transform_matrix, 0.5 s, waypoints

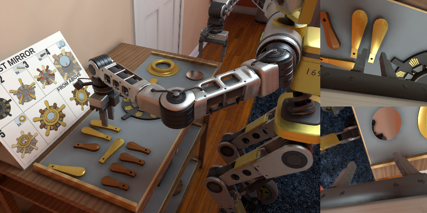R 315 -171 875, 0 0 -100, 100 -2 0, 90. L 528 358 834, 0 0 -100, 2 -100 0, 31. Base. Camera 63 972 1457, 32 -73 -60, -91 -41 1
right matrix: 0.016 1.000 0.004 0.315 1.000 -0.016 -0.002 -0.171 -0.002 0.004 -1.000 0.875; gripper: 0.090
left matrix: 1.000 0.021 0.001 0.528 0.021 -1.000 0.003 0.358 0.001 -0.003 -1.000 0.834; gripper: 0.031
base: 0.000 0.000 0.000

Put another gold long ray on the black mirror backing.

left matrix: 1.000 0.003 0.001 0.528 0.003 -1.000 0.004 0.357 0.001 -0.004 -1.000 0.810
